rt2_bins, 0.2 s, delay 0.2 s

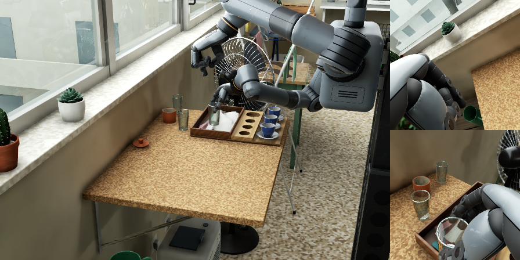R 540 -124 139, 47 18 -87, 36 -93 0, 41, tips 17 16 123, 26 74 125, 6 74 124, -14 43 56. L 459 314 410, 1 0 -100, -96 -27 0, 0, tips 23 -44 81, 23 -47 124, 6 -44 75, -13 -40 67. Base. Camera 91 1618 794, 27 -88 -39, -96 -29 0

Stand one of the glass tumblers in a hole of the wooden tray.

0 102 120 126 128 128 128 185 128 128 128 128 128 128 128 128 128 128 128 128 128 128 128 128 128 128 255 128 128 128 128 128 128 128 128 128 128 128 128 128 128 128
